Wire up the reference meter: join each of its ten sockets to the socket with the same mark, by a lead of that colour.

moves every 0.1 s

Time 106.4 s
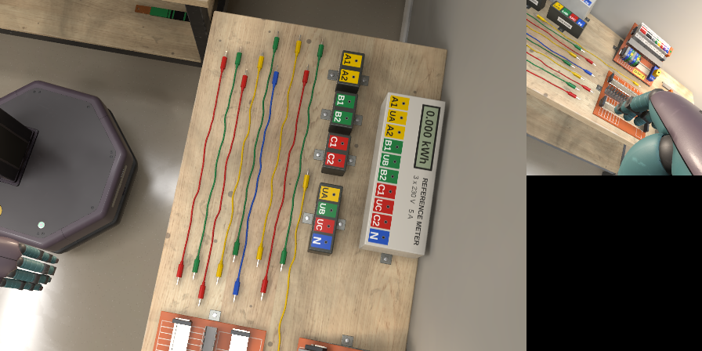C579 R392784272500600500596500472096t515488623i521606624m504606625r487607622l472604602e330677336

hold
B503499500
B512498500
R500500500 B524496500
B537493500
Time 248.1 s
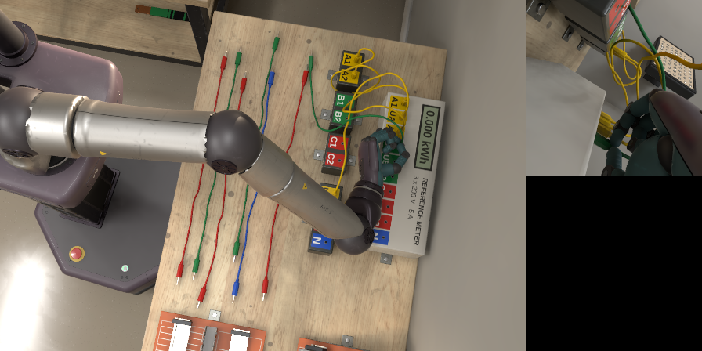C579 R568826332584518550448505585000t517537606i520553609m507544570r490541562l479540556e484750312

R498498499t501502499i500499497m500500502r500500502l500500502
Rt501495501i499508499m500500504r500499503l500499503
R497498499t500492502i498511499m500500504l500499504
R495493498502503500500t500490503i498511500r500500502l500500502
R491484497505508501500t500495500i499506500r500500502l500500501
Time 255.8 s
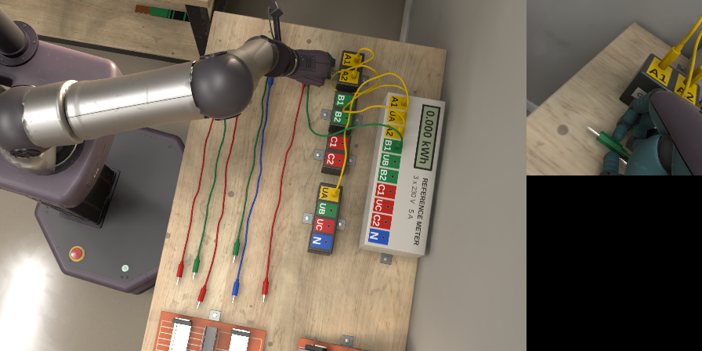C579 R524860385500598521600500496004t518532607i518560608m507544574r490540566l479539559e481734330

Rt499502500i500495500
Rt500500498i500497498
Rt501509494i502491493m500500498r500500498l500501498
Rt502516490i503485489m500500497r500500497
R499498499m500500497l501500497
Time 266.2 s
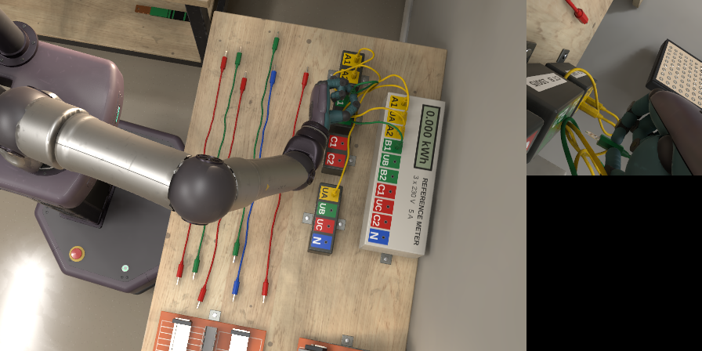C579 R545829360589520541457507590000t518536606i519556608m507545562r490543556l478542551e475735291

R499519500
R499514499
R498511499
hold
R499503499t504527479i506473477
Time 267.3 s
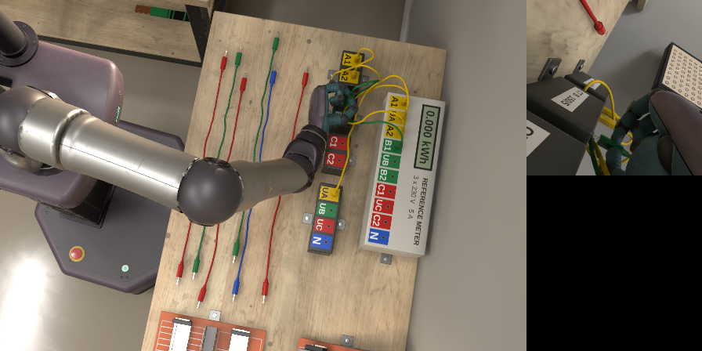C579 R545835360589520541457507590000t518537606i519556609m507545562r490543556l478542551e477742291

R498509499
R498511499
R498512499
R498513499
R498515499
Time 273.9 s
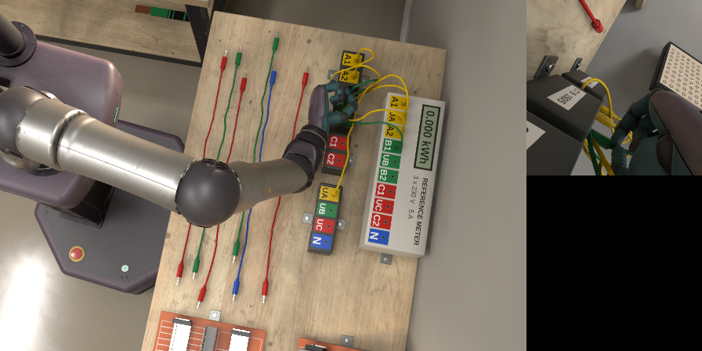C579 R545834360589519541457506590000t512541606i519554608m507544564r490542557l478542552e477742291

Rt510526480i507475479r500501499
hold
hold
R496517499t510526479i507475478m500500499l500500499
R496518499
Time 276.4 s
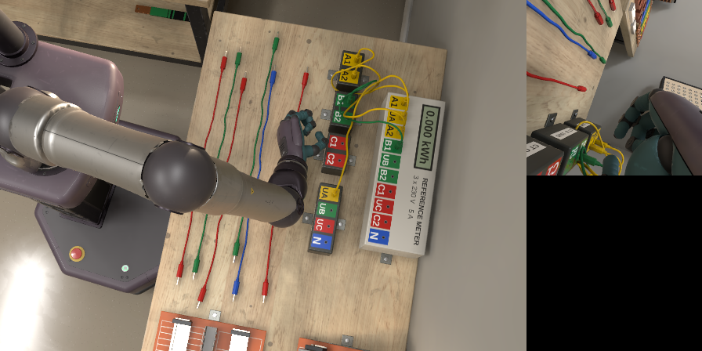C579 R523830339569552550439506579010t517529607i518564608m507543574r490540566l478539559e469720293

R460501445479483525500e494477523
R461503446478483524500
R463504447476483523500
R464506448475482522500
R466508449474482520500
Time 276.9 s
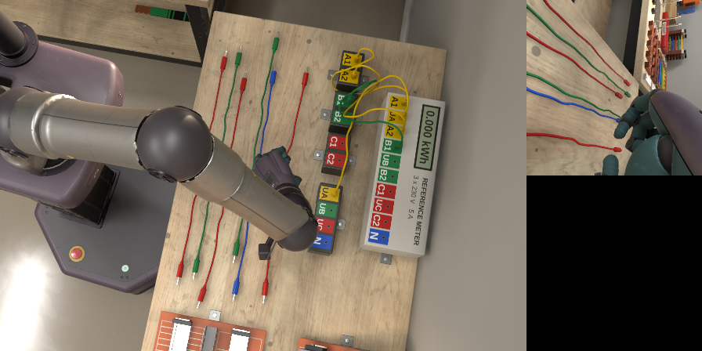C579 R506833318535584541420504560010t517529607i518564608m507543574r490540566l478539559e468713302

R467510450474482519500e512506535
R467511451473482517500e516512547
R467513451472482516500e519520560
R468515452471482514500e520529569
R468517453470482513500e519539573
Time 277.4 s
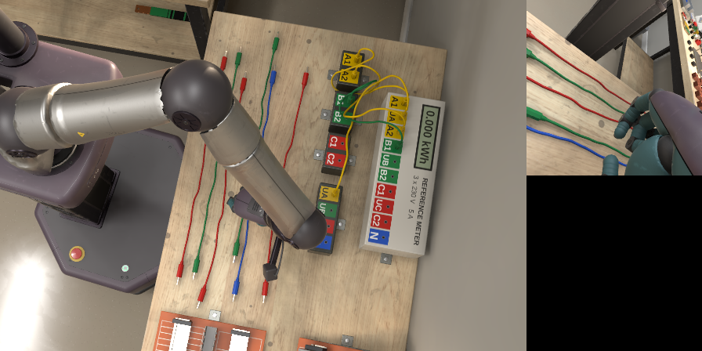C579 R491839297507599511407502538010t517529607i518564608m507543574r490540566l478539559e474718321

R470519455470482511500e516548575
R472522458472483509500e512556572
R479523466478487506500e509557558
R486522476484491504500e505551544
R492515486491495502500e503534524
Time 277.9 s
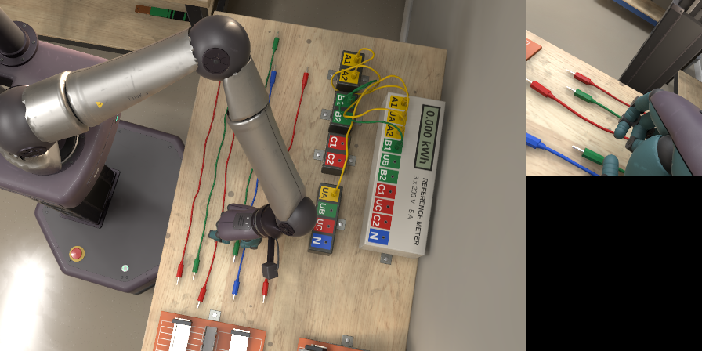C579 R481847282496598481402500520010t517529607i518564608m507543574r490540566l478539559e480738346

hold
hold
hold
hold
R499505500
R500510500
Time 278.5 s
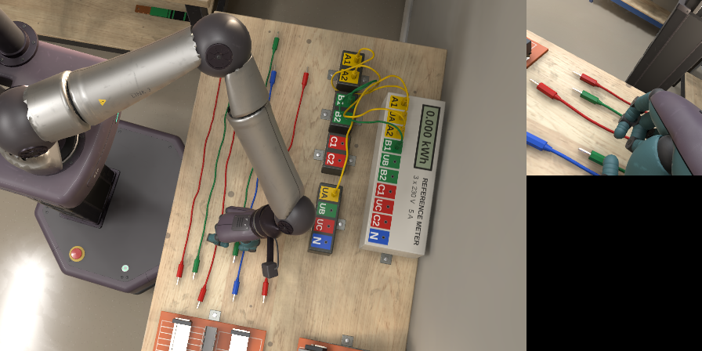C579 R480849281496597478402500518010t517529607i518564608m507543574r490540566l478539559e480742349

R500519500501500500500
R500524500502500499500
R500525500
R500520500
R499513500
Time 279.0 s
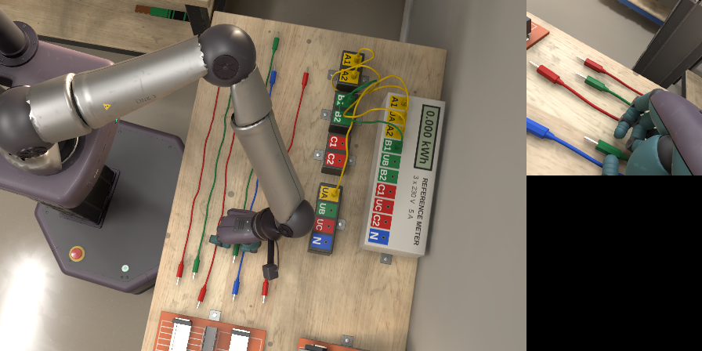C579 R481858281496598479402500518010t517529607i518564608m507543574r490540566l478539559e482748347

hold
hold
Rt500504500i501495500
hold
Ri501495500
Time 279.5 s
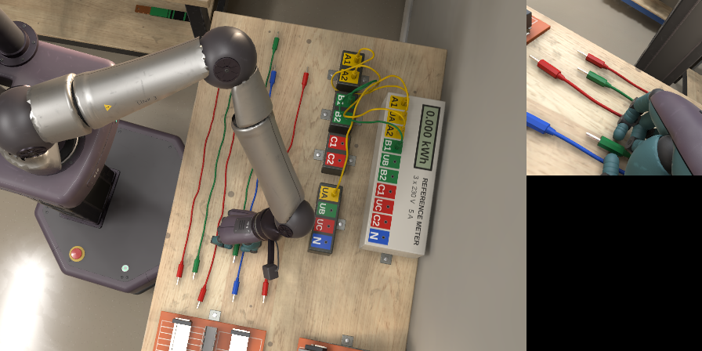C579 R481859281497598479402501518007t518530606i518562608m507543574r490540566l478539559e482749347

Rt500498500i500495500
Ri500495500
Ri501495500
Ri501495500
Ri501495500
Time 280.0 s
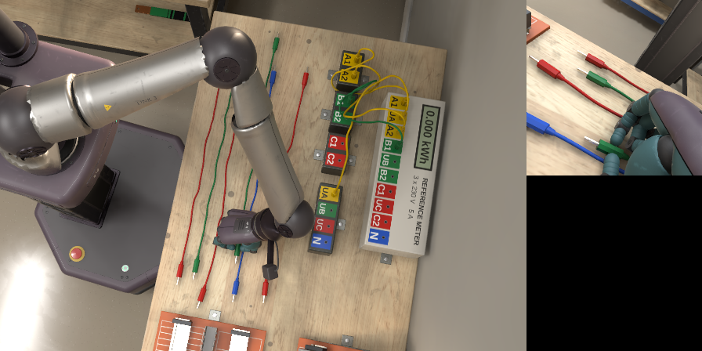C579 R481859281497598479402500518004t518530606i519554608m507543574r490540566l478539559e482749347

Ri500499500
Rt501511496i502490493m500500498r500501499l500500499
Rt502522490i504482485m500500497r500500497l501500497
Rt503528484i506476479m500500497
R498499499t503528482i506475478m500500497r500500497
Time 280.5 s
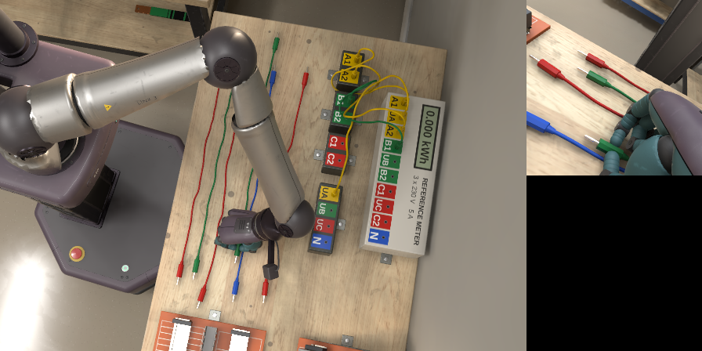C579 R481859281497598479402501518000t518533606i519553608m507543572r490540563l479539557e482749347

R498491499m500500497r500500497l501501498
R498481499t503527481i507474476m500500497l501500498
R499473499t503527480i507473475m500500497r500500497l500500498
R499471499m500500497r500500497l500500498
R498479500
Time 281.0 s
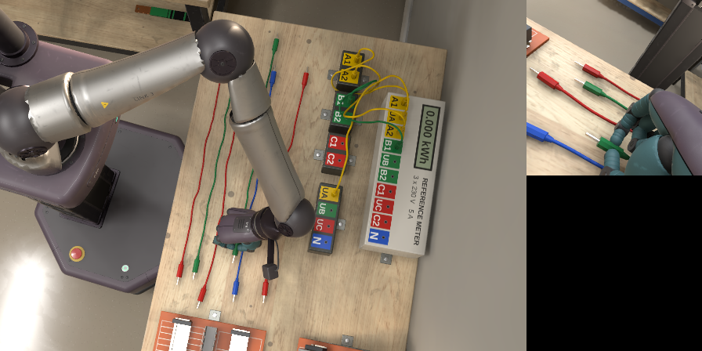C579 R481852281497598479402500518000t518535607i519554609m507543567r490540560l479540554e481744348

R499488500m500500497r500501498l500501498
hold
hold
Rm500501498r499501499l500501499
hold
hold
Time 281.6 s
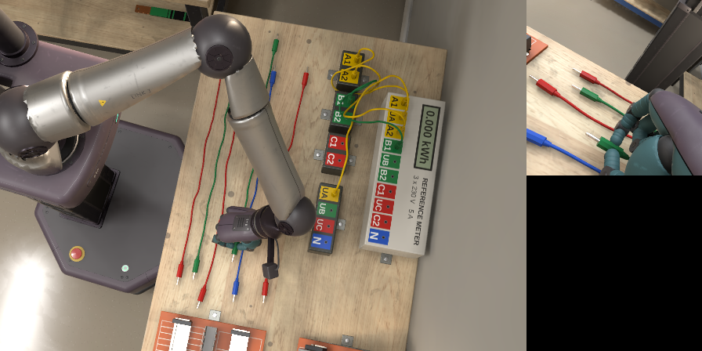C579 R481849281496598479402500518000t518535607i519554609m507544563r490541557l478541552e480742349

R501487500501500500500m500501499r500501499l500501499
R505474502503501500500
R516456508509505498500
R529446515516509496500
R544443521524513493500
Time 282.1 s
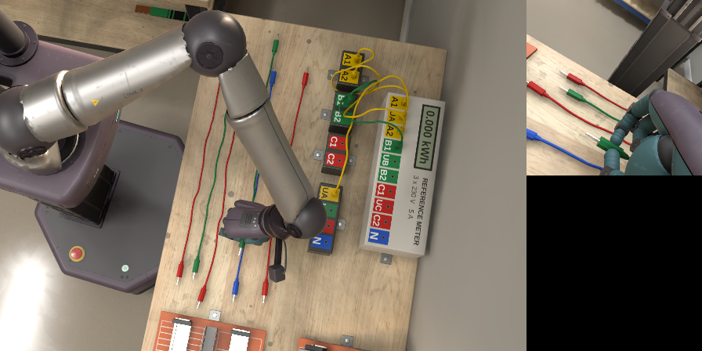C579 R487836285498600490403501524000t518535607i519554609m507545562r490542556l478542551e478733346

R554446527530516490500
R562452531533518487500
R566458534535519484500
R569465536536520481500
R571470537536520479500
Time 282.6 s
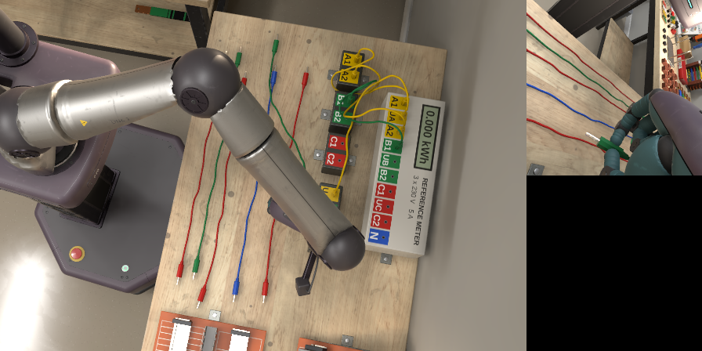C579 R511819297518594528411503546000t518535607i519554609m507545562r490542556l478542551e477723327

R572476538536520476500
R573480539535521474500
R574486540533521471500
R575491540531521469500
R573500539528521467500
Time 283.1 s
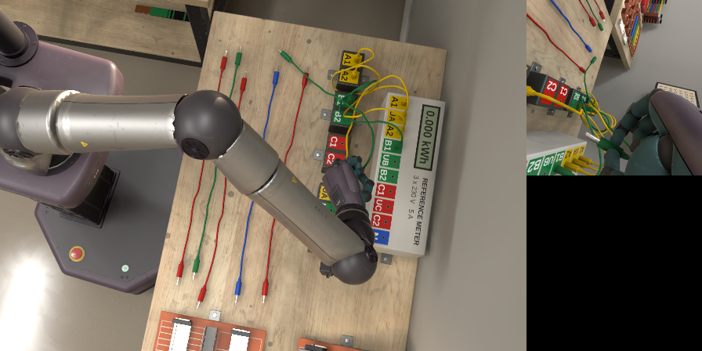C579 R547810316563554555432506573000t518535607i519554609m507545562r490542556l478542551e477725312

R568508537525520469500
R552517528519516475500
R534521519513511483500
R517518509507506490500
R506511504503503495500
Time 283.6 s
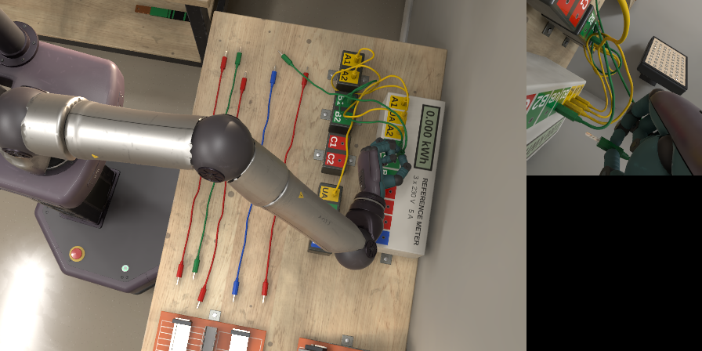C579 R566815324584522551447506585000t518535607i519554609m507545562r490542556l478542551e481738307

hold
hold
R499500500
R499500500
hold
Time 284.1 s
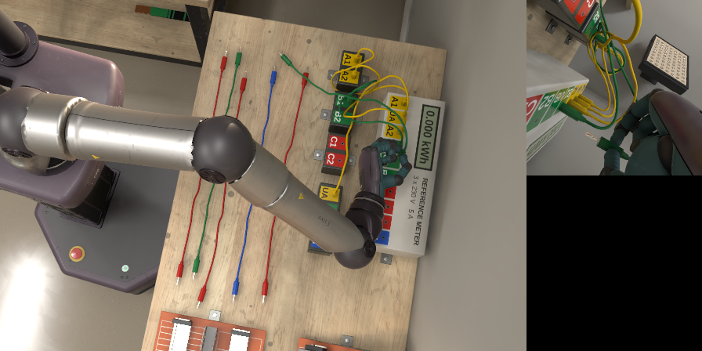C579 R566815325584521550448507585000t518535607i519554609m507545562r490542556l478542551e481739307

hold
R499500500
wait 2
R499503500
R499508500
R499516500
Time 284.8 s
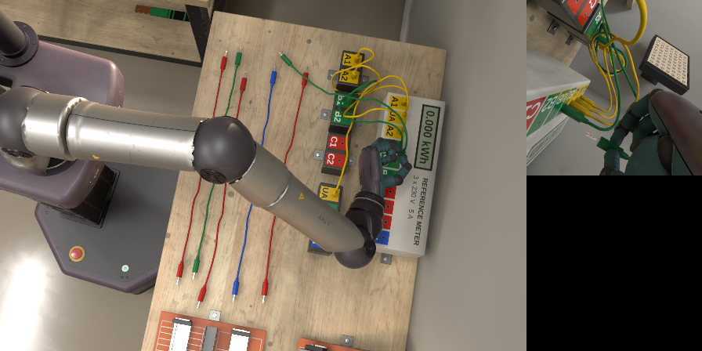C579 R566817325584521550448507585000t518535607i519554609m507545562r490542556l478542551e481740307

R499523500
R498523500
R498520500
R498514500
R499510500
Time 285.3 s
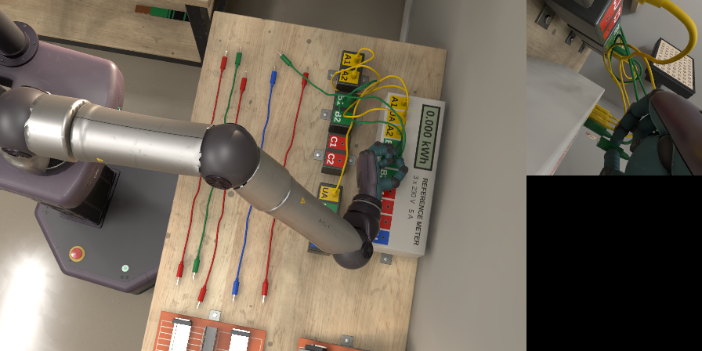C579 R566825325584521550448507585000t518535607i519554609m507545562r490542556l478542551e483747306

R499506500
hold
hold
R499500500
hold
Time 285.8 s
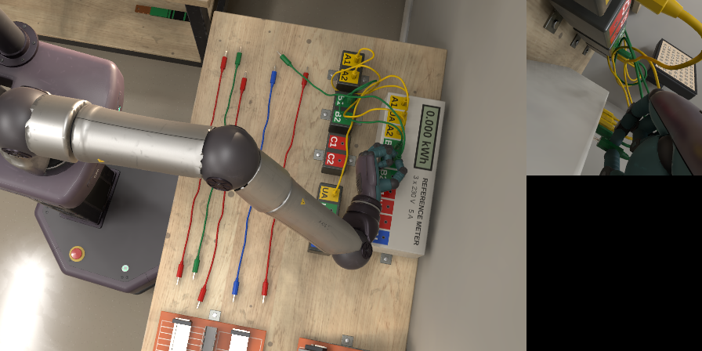C579 R566827325584521550448507585000t518535607i519554609m507545562r490542556l478542551e483749306

hold
hold
R499501500
R499504500
R498507500
R498509500
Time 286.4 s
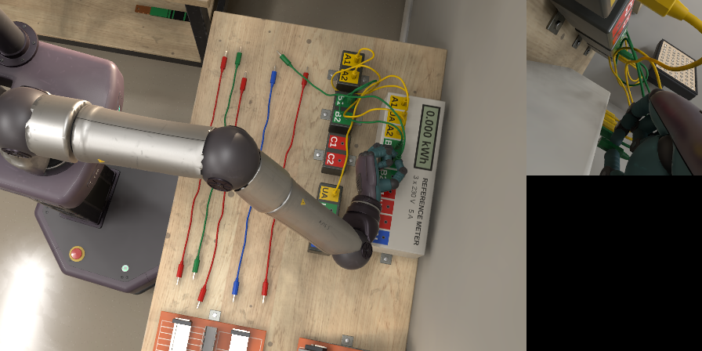C579 R566828325584521550448507585000t518535607i519554609m507545562r490542556l478542551e483749306

R498511500
R498511500
R498513500
R498514500
R498514500
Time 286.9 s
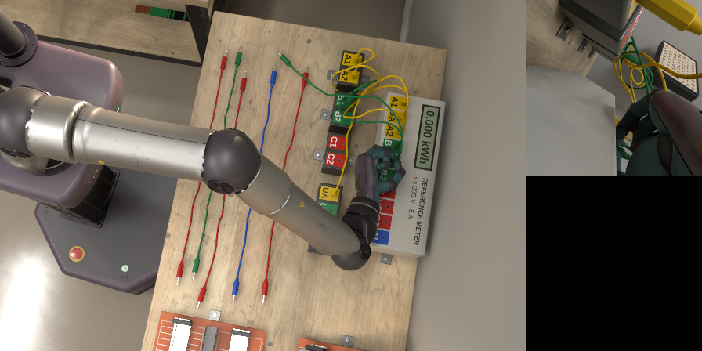C579 R566831325584520550448507585000t517535607i519554609m507545562r490542556l478542551e483753305

R498509501
R499504501
R499499501
R499498501
hold
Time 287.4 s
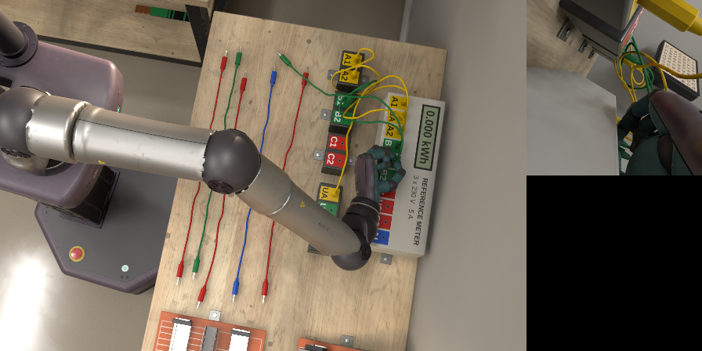C579 R566831325584521550448506585000t517535607i519554609m507545562r490542556l478542551e483752305

hold
hold
R499499500t502515491i504484489
R498499500t499500500i500499500
Rt500498500i500502500
R498497499501501500500t500496500i500504500
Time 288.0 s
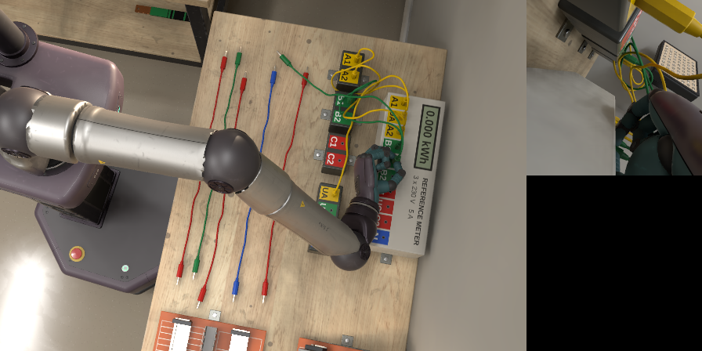C579 R565831325584521550448507585002t517534607i518555610m507545562r490542556l478542551e483752305

R496492499505506502500t500491500i499511498m500499503r500499502l500499501
R492484498510513504500t500491501i499511498m500499506r500497503l501498505
R486472498517521508500t500496500i499506499r500499506l500498503
R479463500522527512500t500502499m499500506r500499504l501498506
R473457506525532515500t500504499m499500506r500500503
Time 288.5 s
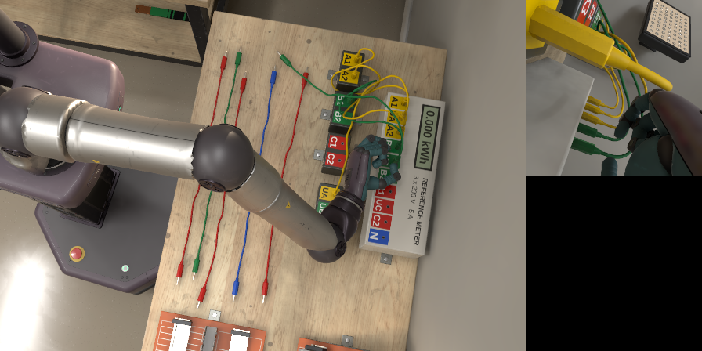C579 R562822324592521532470485594013t518527607i517565608m506544570r490540562l478539556e481741304

R468456513525534518500i500499500r500500502l501499504
R461458525523535521500t500502500r500500502
R455462536521534523500m500500502r500500502
R450470548516531525500r500500502l500500501
R447479555510527527500r500500502
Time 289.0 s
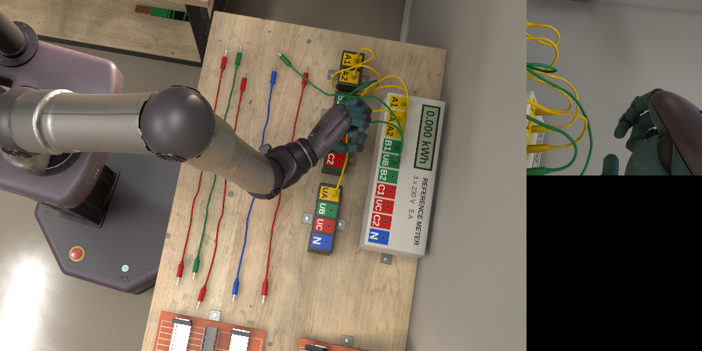C579 R546807335590544497525456586010t518530607i517565608m506544574r490540565l479539559e469712309

R447490561505522527500
R448499564501517527500
R450510565499512527500
R453518564498509528500
R456527563499506529500
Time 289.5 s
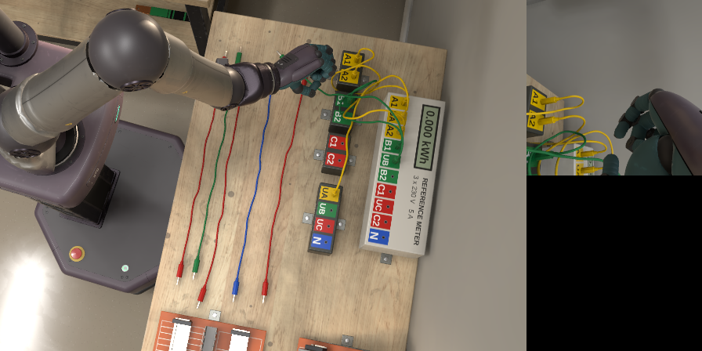C579 R526810361564574480557471577010t518530607i517565608m506544574r490540566l479539560e455695328

R460535560499505529500
R465546555500504530500
R470555549500503529500
R476562539501503526500
R482565530501503522500
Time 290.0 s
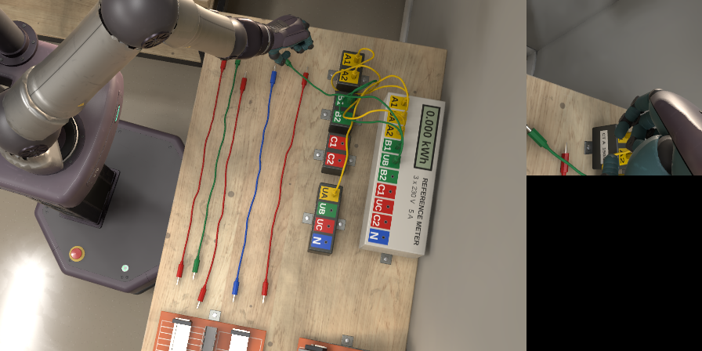C579 R512832383529593479567496574010t518530607i517565608m506544574r490540566l479539560e457700344

R488558518501503517500
R493547510500503511500
R497529503
hold
hold
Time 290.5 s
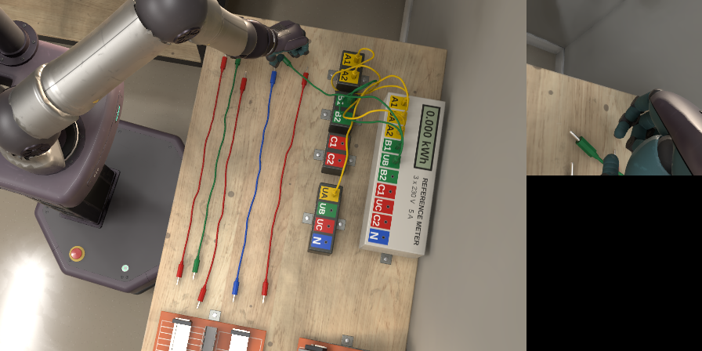C579 R510847387516596478570505572010t518530607i517565608m506544574r490540566l479539560e466712351

R499500499500500500500
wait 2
R500503499504498506500
R500508499510497513500
R502519498517495523500
R503527497522494530500
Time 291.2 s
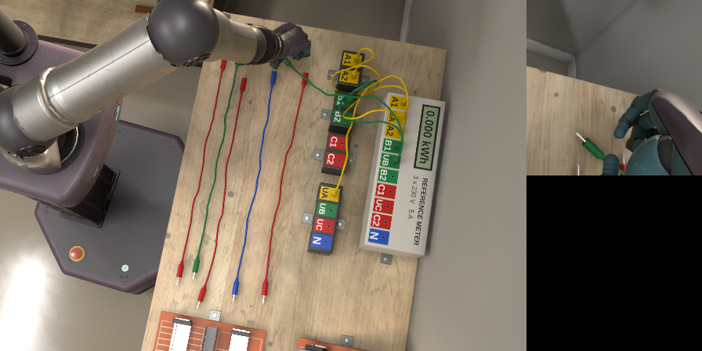C579 R509850387505599486567507574010t518530607i517565608m506544574r490540566l479539560e472717340

R504528496520495528500
R504524496515497520500t500504500i501495500
R501515498509498511500
Rt500504500i501495500
R499502500i500495500
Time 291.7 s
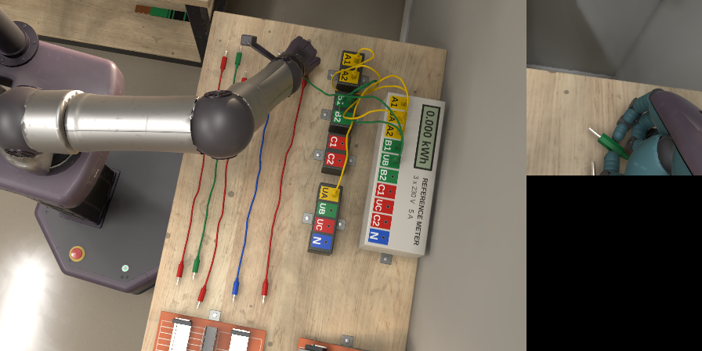C579 R510859387479598505561509579005t518533607i518561608m506544574r490540566l479539560e481736315

Rt500502500i500495500
Rt500499500i500499500
Rt501508495i502491494m500500499r500501499l500500499
Rt502519488i504482487m500500497r500500497l501500497
R499498499t504525482i506477481
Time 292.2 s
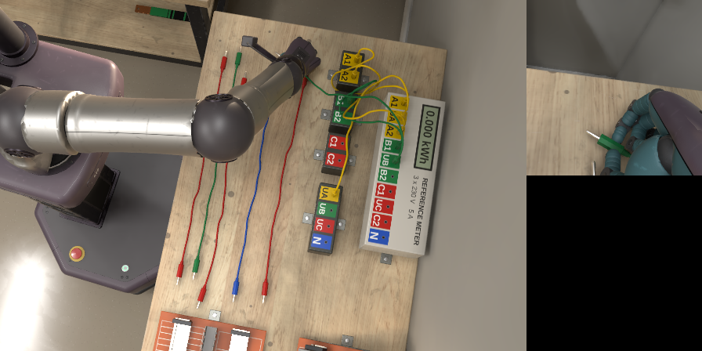C579 R510860387478597506561509579000t518535605i519556607m506544573r490540565l479539559e481736314

R499489500t504523484i505479484m500500497r500500497l501501497
R499480500t504524484i505477483m500500497r500500497l501501497
R499472500m500500497
R499471499m500500497r500500497l500500498
R499478499m500500497l500500498
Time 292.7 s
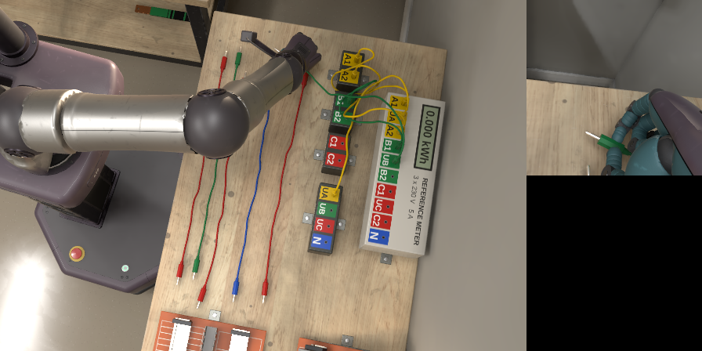C579 R510854387478597506561509579000t517537605i519556607m506544569r490540561l479540555e479730314

Rm500500497r500501497l500500498
hold
Ri505476481m500500497r500501498l500501498
hold
hold
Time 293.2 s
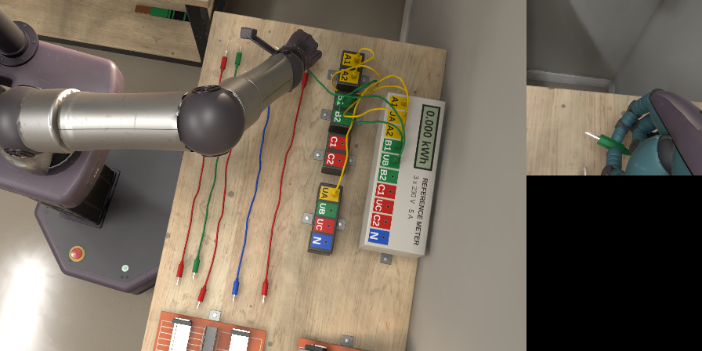C579 R510850387478597506561509579000t517537605i519556607m506544564r490541557l479541552e478727314

Rm500501499r499501499l500501499
hold
R500498499
Rr500502499
hold
R499499499
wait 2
R499490495499502495500
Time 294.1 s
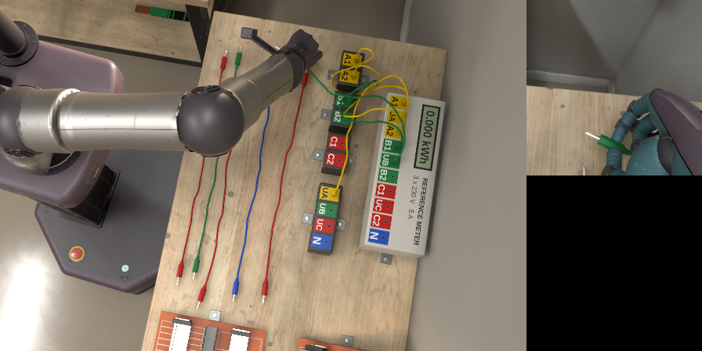C579 R510849387478597506561509579000t517537605i519556607m506545563r490543556l478542550e478727314

R501480489498504489500
R504469475497509482500
R508464460497513476500e475459486
R512463444496515473500e473461479
R515465434496515472500e473469472
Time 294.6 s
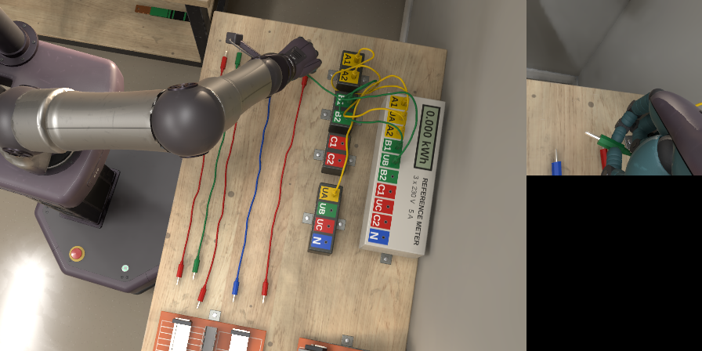C579 R513839376503600503571496570000t517537605i519556607m506545563r490543556l478542550e471714310

R517469428497513472500e477480463
R517473426498510471500e480492454
R518476425499506470500e482505441
R518479425501502469500e481518432
R517483427503498467500e479531424
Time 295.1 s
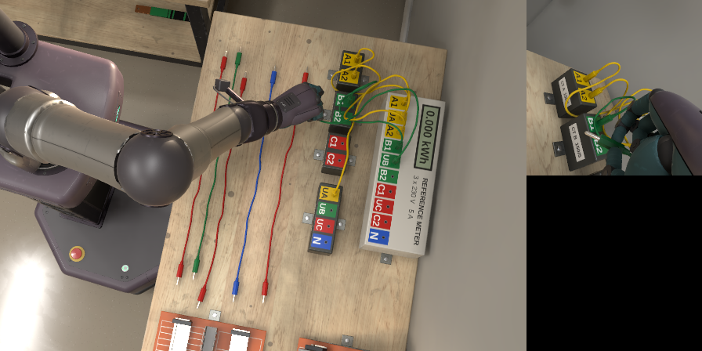C579 R522827345543590497572468561000t517537605i519556607m506545563r490543556l478542550e461711290

R516486430504495465500e478541424
R514489435503490463500
R513491440500487462500
R511495447494482462500
R509498454488479463500
